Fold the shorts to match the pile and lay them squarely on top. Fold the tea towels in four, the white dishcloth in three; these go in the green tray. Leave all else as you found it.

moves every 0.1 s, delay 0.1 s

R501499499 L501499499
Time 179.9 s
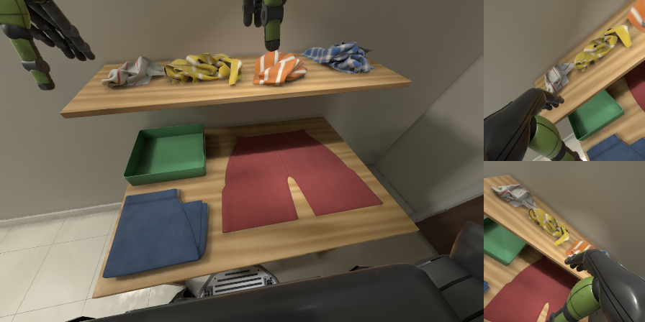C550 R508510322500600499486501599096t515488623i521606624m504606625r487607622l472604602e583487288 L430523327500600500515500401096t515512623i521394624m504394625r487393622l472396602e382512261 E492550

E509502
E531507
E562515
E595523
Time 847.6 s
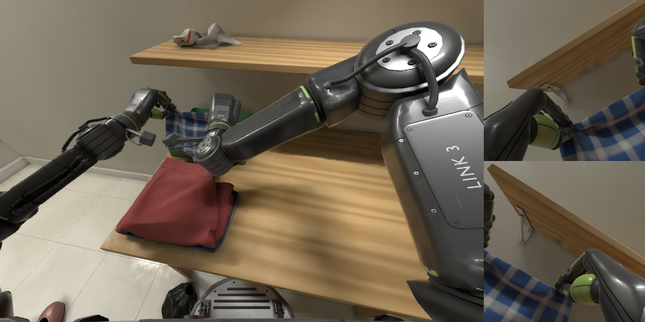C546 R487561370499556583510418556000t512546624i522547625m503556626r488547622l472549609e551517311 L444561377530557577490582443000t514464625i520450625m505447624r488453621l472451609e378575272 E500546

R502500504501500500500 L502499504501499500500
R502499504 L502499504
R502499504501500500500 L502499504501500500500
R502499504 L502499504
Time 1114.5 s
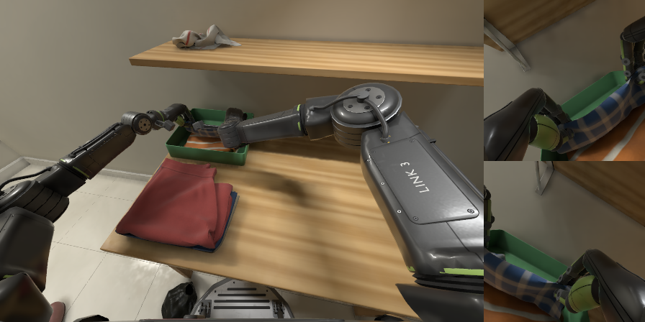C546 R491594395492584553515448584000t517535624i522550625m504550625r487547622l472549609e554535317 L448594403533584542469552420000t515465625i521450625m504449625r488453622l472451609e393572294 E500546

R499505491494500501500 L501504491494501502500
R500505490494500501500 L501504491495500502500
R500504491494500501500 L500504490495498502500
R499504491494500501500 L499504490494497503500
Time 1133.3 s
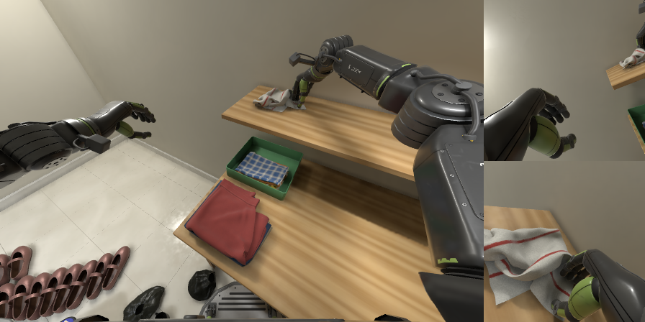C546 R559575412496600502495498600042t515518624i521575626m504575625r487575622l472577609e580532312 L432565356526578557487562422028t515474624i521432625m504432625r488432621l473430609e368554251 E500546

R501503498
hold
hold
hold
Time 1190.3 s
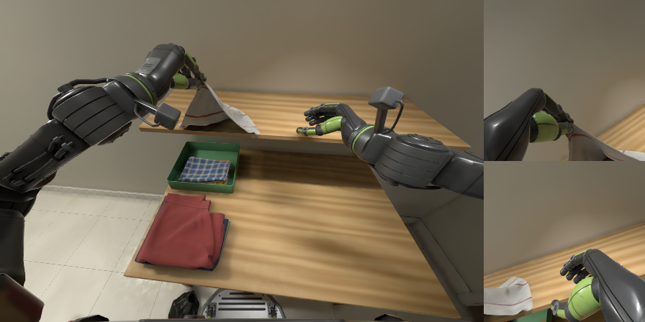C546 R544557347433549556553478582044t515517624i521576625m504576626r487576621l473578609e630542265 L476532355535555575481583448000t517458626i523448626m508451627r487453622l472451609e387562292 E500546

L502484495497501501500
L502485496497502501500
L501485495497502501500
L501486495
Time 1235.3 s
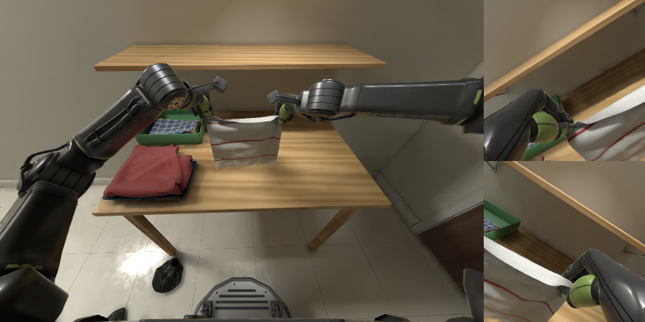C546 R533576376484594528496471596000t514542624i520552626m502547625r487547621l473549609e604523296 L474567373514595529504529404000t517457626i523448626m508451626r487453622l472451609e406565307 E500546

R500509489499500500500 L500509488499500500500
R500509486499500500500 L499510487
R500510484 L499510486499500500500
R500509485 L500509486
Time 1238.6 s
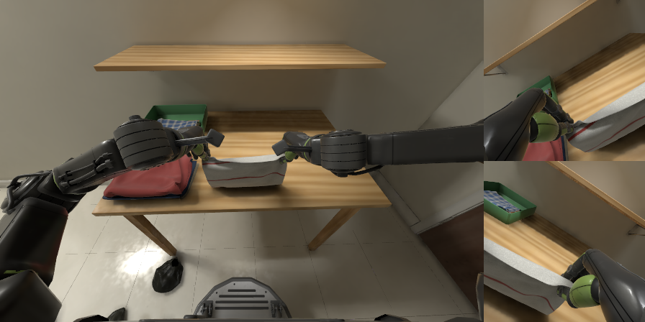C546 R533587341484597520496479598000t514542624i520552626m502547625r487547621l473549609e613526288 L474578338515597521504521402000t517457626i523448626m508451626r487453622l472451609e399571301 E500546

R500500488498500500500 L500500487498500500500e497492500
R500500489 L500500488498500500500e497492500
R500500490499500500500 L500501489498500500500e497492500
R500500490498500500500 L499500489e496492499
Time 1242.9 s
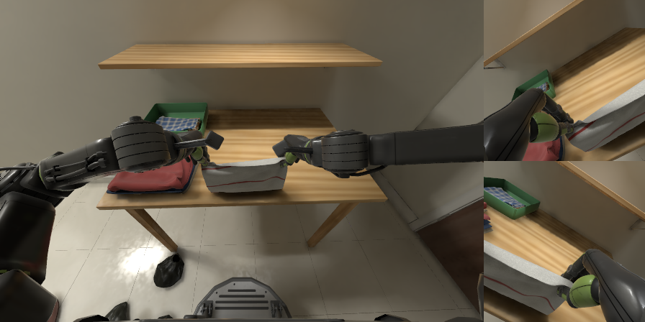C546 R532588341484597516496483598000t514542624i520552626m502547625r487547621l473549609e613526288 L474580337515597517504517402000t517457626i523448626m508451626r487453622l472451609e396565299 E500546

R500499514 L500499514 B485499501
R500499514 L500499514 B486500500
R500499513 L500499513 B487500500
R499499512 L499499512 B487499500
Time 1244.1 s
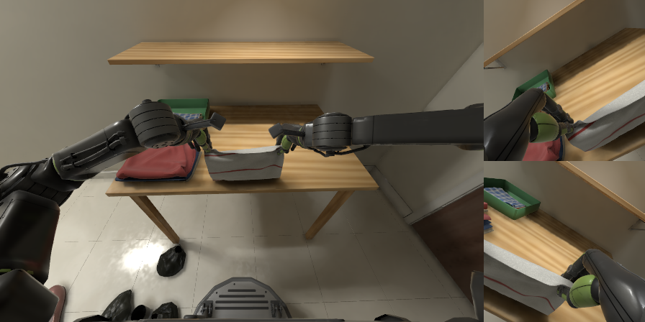C546 R532588353484597516496483598000t514542624i520552626m502547625r487547621l473549609e610525292 L474580349515597517504517402000t517457626i523448626m508451626r487453622l472451609e398566301 E500546

hold
hold
R500501497499499500500 L500501497499499500500
R500504495498499500500 L500503495498499500500
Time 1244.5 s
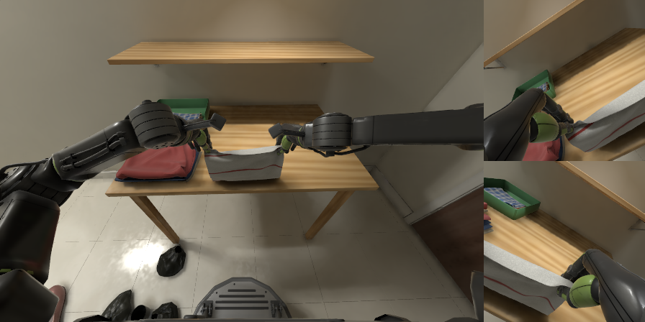C546 R532588353484597516496483598000t514542624i520552626m502547625r487547621l473549609e610525292 L474580349515597517504517402000t517457626i523448626m508451626r487453622l472451609e398566301 E500546

R500505494497499500500 L500504493497499500500
R500505493497499500500 L499504493497499500500
R500505493497499500500 L499505493497499499500
R499505493497498500500 L500506493497499499500
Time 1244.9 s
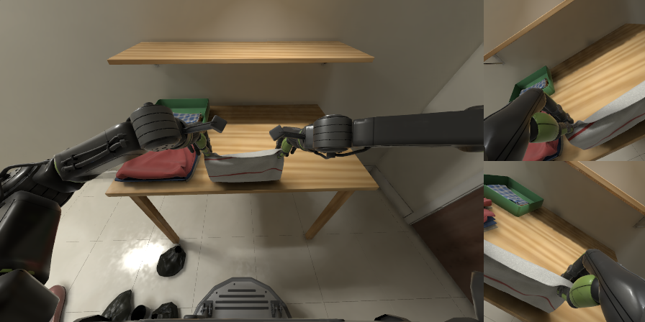C546 R532590350484598512494487599000t514542624i520552626m502547625r487547621l473549609e610526292 L474582346515598514506513401000t517457626i523448626m508451626r487453622l472451609e398567301 E500546

R499506493497498500500 L500506493497499500500
R500507492496500499500 L500506493497500500500
R500508492496500499500 L500507492496500500500
R500508494496500500500 L499508493495500500500
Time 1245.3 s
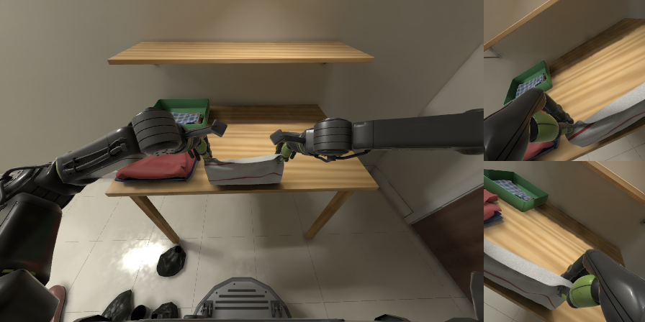C546 R532594347484599506493492599000t514542624i520552626m502547625r487547621l473549609e610527292 L474585343515598509507508401000t517457626i523447626m508451626r487453622l472451609e398568301 E500546

R500508497495500500500 L500508497495500500500
R500508501495500500500 L500508501495500499500
R500509505496500500500 L500509504495500499500
R500508507496500499500 L499509507496500500500
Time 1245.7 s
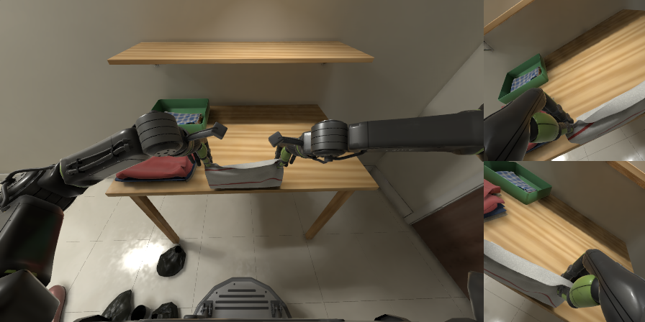C546 R532598347484599499493500600000t514542624i520552626m502547625r487547621l473549609e609528294 L474589343516599501507500400000t517457626i523447626m508451626r487453622l472451609e398570300 E500546

R500508507496500499500 L500508507497500500500
R500507507 L500507507497500500500
R500507506499500500500 L500507506
R500506506499500500500 L500506506499500500500
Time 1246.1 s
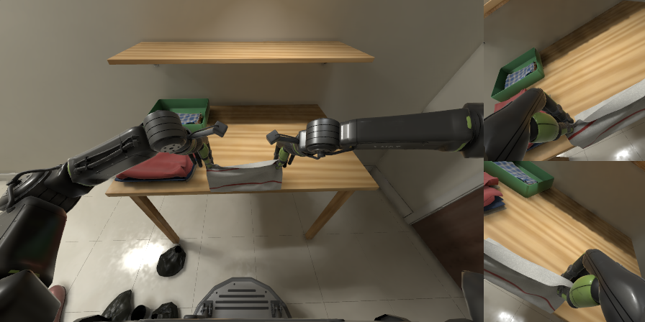C546 R532602350485599495493504600000t514542624i520552626m502547625r487547621l473549609e607529296 L474593346516599496507495400000t517457626i523447626m508451626r487453622l472451609e399571300 E500546

R500505506499500500500 L500506506
R499505506499500500500 L500505506499500499500
R499505506498500500500 L500505506
R500504506e495499504 L500504506499500500500
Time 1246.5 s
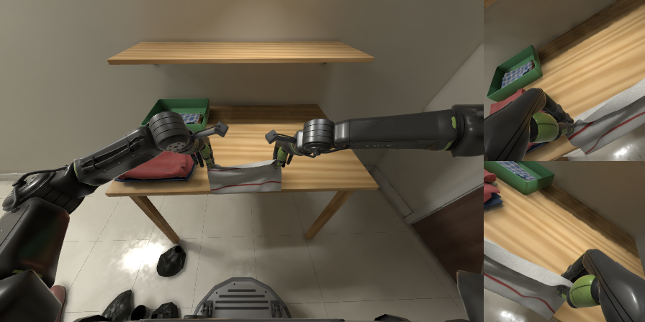C546 R532605353485599492493507600000t514542624i520552626m502547625r487547621l473549609e605531298 L474596349517598495507493400000t517457626i523447626m508451626r487453622l472451609e400573300 E500546

R500504506 L500504506
R500503505499500500500 L500503505499500500500
R500502502
L500500500
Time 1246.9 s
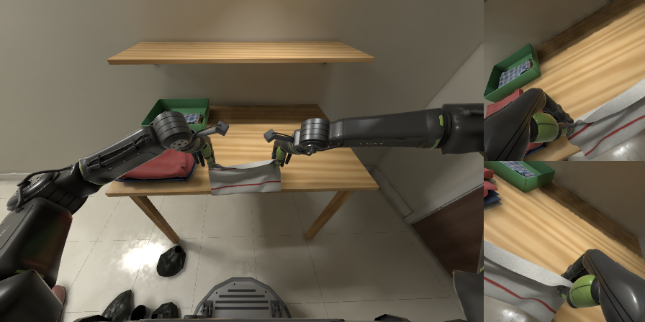C546 R532607356485598490493509599000t514542624i520552626m502547625r487547621l473549609e604531299 L474599351516598493507492401000t517457626i523447626m508451626r487453622l472451609e400573301 E500546

L500499499
hold
hold
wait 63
R500500501 L500501501
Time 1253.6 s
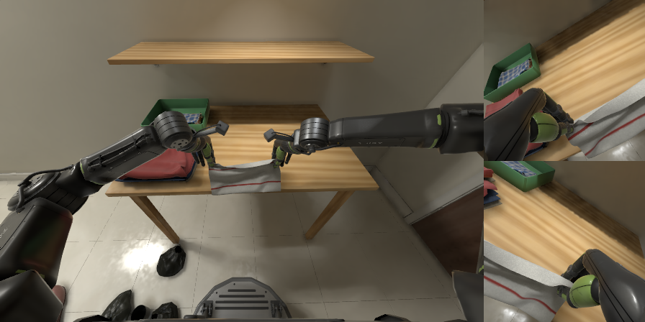C546 R532607356485598490493509599000t514542624i520552626m502547625r487547621l473549609e604531299 L474599352516598493507492401000t517457626i523447626m508451626r487453622l472451609e400573301 E500546

R500502503 L500502503
R500504503 L500503505
R500504503500501500500 L500504505
R500504504 L500504504
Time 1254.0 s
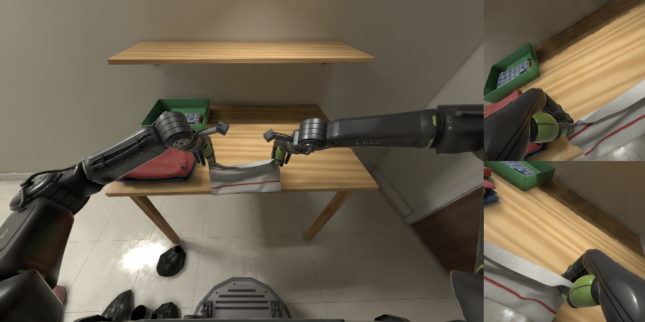C546 R532609357485598490494509599000t514542624i520552626m502547625r487547621l473549609e603532300 L474600354516598493507492401000t517457626i523447626m508451626r487453622l472451609e401574301 E500546

R500504504 L500504505500501500500
R500504504 L500504506
R500504505501501500500 L500505506
R500505505 L500505506
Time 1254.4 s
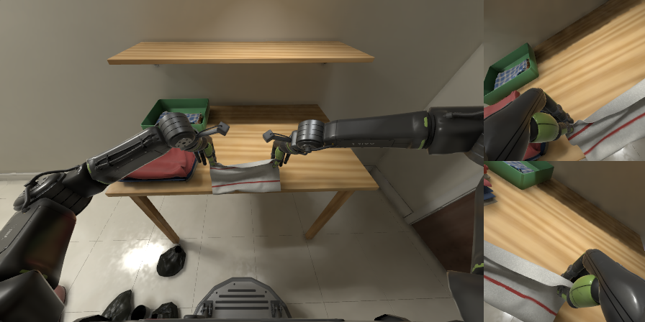C546 R532611360485598491494508599000t514542624i520552626m502547625r487547621l473549609e602533301 L474603357516598493506492401000t517457626i523447626m508451626r487453622l472451609e402575301 E500546

R500505505 L500505506500501500500
R500505506 L500505506
R500505505 L499505506501500500500
R499505505501501500500 L500505505
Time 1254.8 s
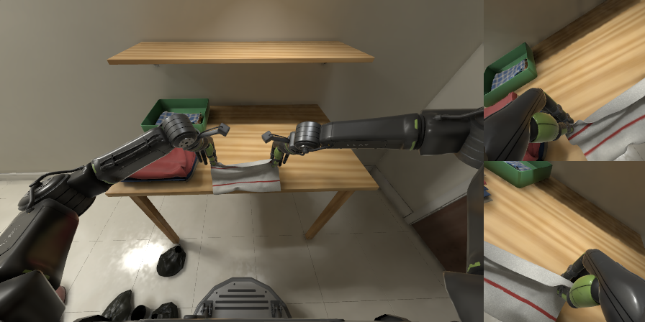C546 R532614362485598491495508600000t514542624i520552626m502547625r487547621l473549609e601535303 L474606360516598493505492400000t517457626i523447626m508451626r487453622l472451609e403576301 E500546

R500504505502501500500 L500504505501500500500
R500503504502500500500 L500504505502500500500
R500503504 L500504504
R500504504501500500500 L500504503501500500500
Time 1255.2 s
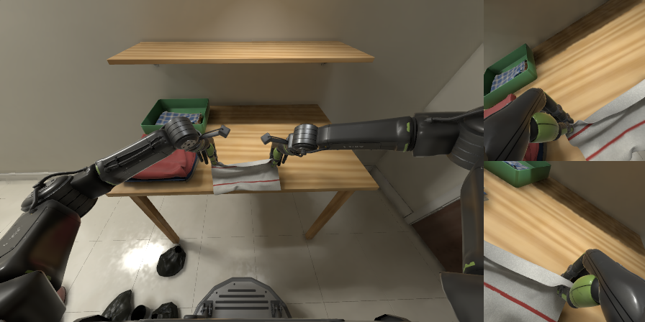C546 R532616365485599493495506600000t514542624i520552626m502547625r487547621l473549609e600537304 L474608362516599495505494400000t517457626i523448626m508451626r487453622l472451609e403577301 E500546

R500504504501500500500 L500503503501500500500
R500501501501500500500 L500501502
R500499500
hold
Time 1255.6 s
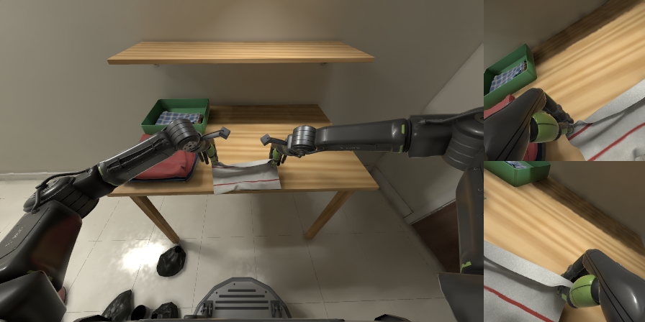C546 R532618366485599494495505600000t514542624i520552626m502547625r487547621l473549609e599538304 L474609363516599495505495400000t517457626i523448626m508451626r487453622l472451609e403577301 E500546

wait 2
L500499499
hold
R500499498501499500500 L501499497501500500500e498498500
R501499498502499500500 L502499494503499500500e498499499
R502499497503499500500 L502499493503498500500
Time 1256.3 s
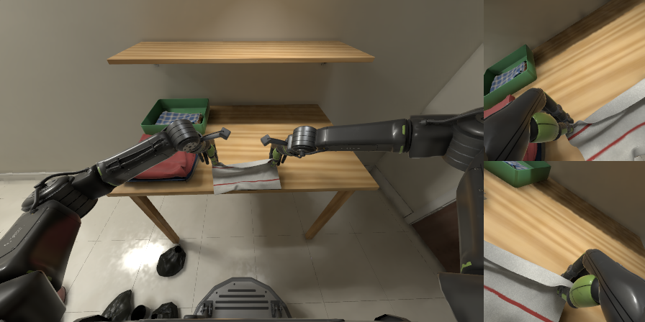C546 R533617366485599496494504600000t514542624i520552626m502547625r487547621l473549609e600538304 L474609363516599498505497400000t517457626i523448626m508451626r487453622l472451609e403577301 E500546

R502499497504498501500 L503500492503498500500
R502500497504498501500 L503500492504498500500
R501500497504498500500 L503500492504498500500
R501500497504498500500 L501500492504498501500
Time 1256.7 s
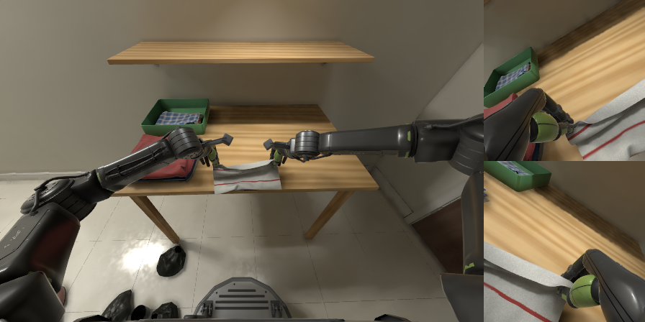C546 R533618365484599501492498600000t514542624i520552626m502547625r487547621l473549609e602539303 L476609360516599504508502400000t517457626i523448626m508451626r487453622l472451609e402579300 E500546

R501500497504498500500 L500501492504499501500
R500501496503499501500 L501502492505499501500
R499502496503500501500 L501503491506499500500
R500504496503500500500 L500504491506500500500
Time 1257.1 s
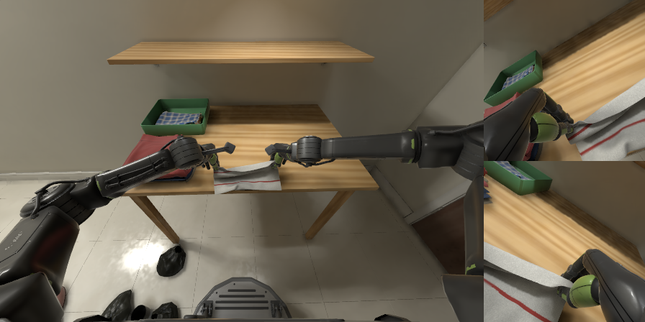C546 R533618364483598506490492599000t514542624i520552626m502547625r487547621l473549609e604542301 L476611357515598512510510401000t517458626i523448626m508451626r487453622l472451609e401581298 E500546

R500505495503500500500 L500505491506500501500
R499504495503500500500 L500506492506500501500
R499504495503500500500 L500507491506500501500
R500504495503500500500 L500506491506500500500
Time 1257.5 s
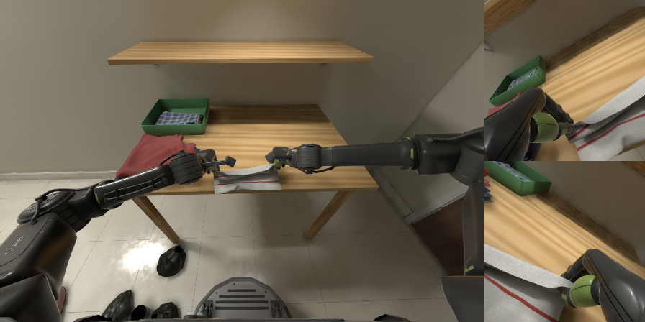C546 R533621363483598510490488599000t514542624i520552626m502547625r487547621l473549609e606545301 L476613354513597521510520402000t517458626i523448626m508451626r487453622l472451609e399584295 E500546

R500504495503500501500 L500506491506500500500
R499503495502500501500 L501506492505500500500
R499502495502500500500 L501505493504500501500
R500502496502500500500 L500505493504500501500
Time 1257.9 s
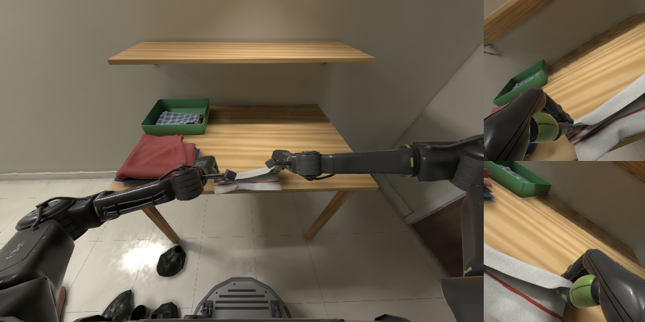C546 R533623361483598514490484598000t514542624i520552626m502547625r487547621l473549609e607548300 L476616351513595528510527404000t517458626i523448626m508451626r487453622l472451609e399587292 E500546

R500502496502500500500 L500505492504500500500
R500501496502500500500e500501500 L500504493504500500500e497502496
R500501496 L500504493503500500500
R500501497502500500500 L500504494503500500500
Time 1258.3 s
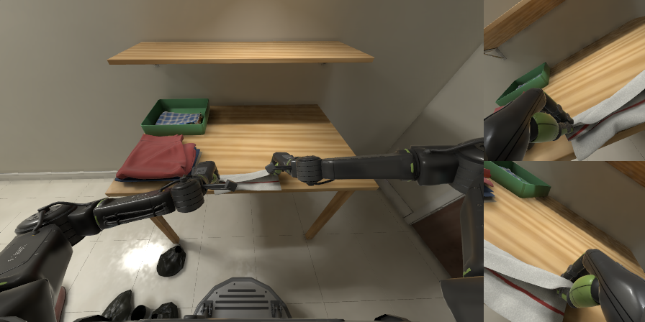C546 R533624360483597516490482598000t514542624i520552626m502547625r487547621l473549609e607549300 L476618348513593534509533406000t517458626i523448626m508451626r487453622l472451609e398589290 E500546

R500502497 L500505494503500500500
R500501496501500501500 L500504494503500501500
R500500496 L500503494503500501500
R500500497501500500500 L500502496
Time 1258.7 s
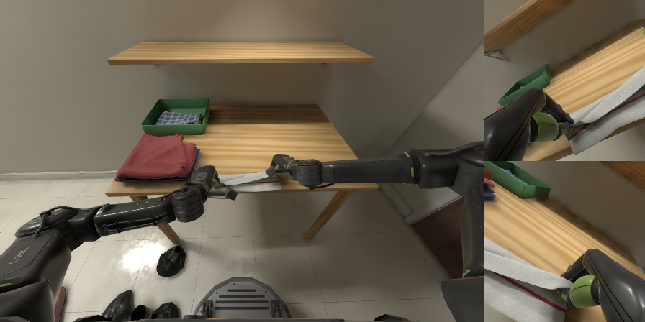C546 R533625359482597518490480598000t514542624i520552626m502547625r487547621l473549609e608550299 L476621346512592538509537408000t517458626i523448626m508451626r487453622l472451609e397591288 E500546

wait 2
L500499499
hold
L500498499
L500495501498500499500
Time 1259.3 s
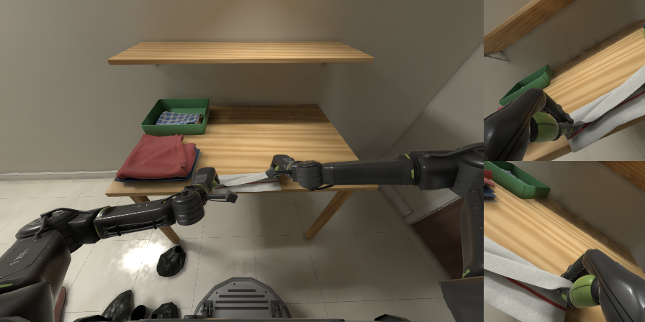C546 R533625359482597519490479597000t514542624i520552626m502547625r487547621l473549609e608551299 L476621346512592538509537408000t517458626i523448626m508451626r487453622l472451609e397591288 E500546

L499492503496500499500
L499491505496500500500
L499490505496500500500
L500491505495500500500
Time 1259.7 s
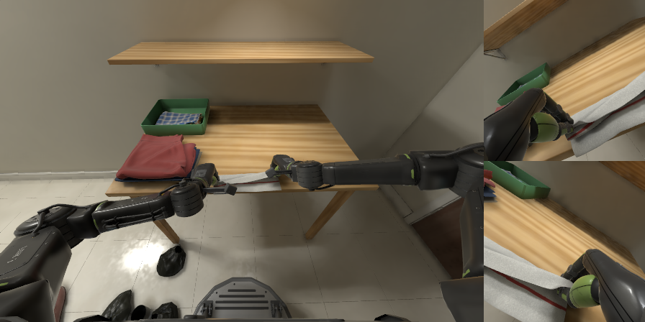C546 R533625359482597519490479597000t514542624i520552626m502547625r487547621l473549609e608551299 L476618348513594532509531405000t517458626i523448626m508451626r487453622l472451609e398588290 E500546

L499491505495500500500
L499491506495500499500
L499491507495500499500
L500493507494500499500
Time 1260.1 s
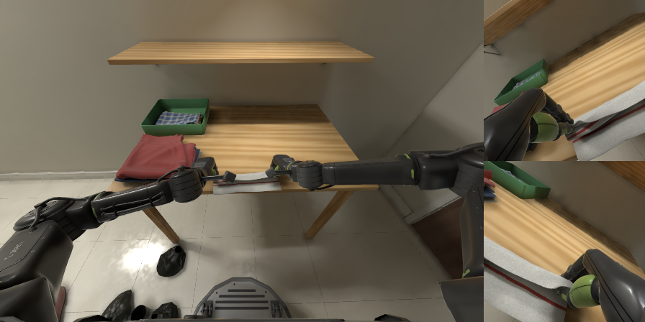C546 R533625359482597519490479597000t514542624i520552626m502547625r487547621l473549609e608551299 L476615350513596525510523403000t517458626i523448626m508451626r487453622l472451609e398585293 E500546

L499494508494500500500
L499495508494500500500
L500495509493500499500
L500496511492500499500e504491509
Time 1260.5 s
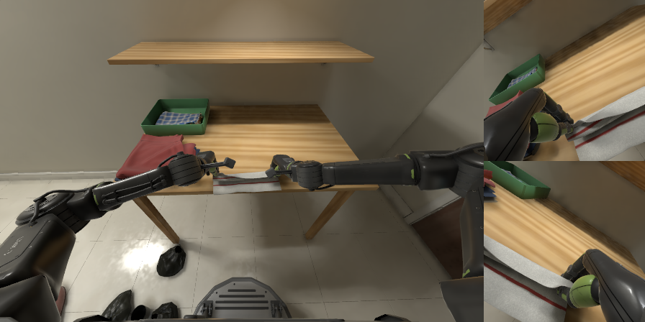C546 R533625359482597519490479597000t514542624i520552626m502547625r487547621l473549609e608551299 L476613354514598515510513401000t517458626i523448626m508451626r487453622l472451609e400583296 E500546

L499497512492500499500e504490509
L499497513493500499500
L499496513493500499500
L500497512492500499500
